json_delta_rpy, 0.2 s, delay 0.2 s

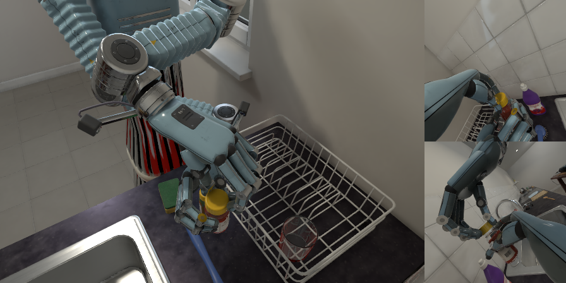R 633 -106 285, 98 8 -18, 11 -99 13, 37, tips 18 58 129, 25 112 128, 7 111 127, -11 111 122, -28 108 106. L 623 -107 336, 12 -3 -99, -86 -51 -8, 29, tips 15 -69 127, 24 -118 128, 7 -111 128, -11 -110 123, -28 -113 106. Camera 842 -242 706, -62 36 -70, 52 85 -2

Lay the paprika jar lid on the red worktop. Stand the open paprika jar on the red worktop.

{"right": {"position": {"x": 0.0, "y": -0.1, "z": 0.0}, "grip": 0.21}, "left": {"position": {"x": -3.5, "y": 2.6, "z": 0.4}, "rotation": {"roll": 0.0, "pitch": -0.4, "yaw": 3.0}, "grip": 0.13}}
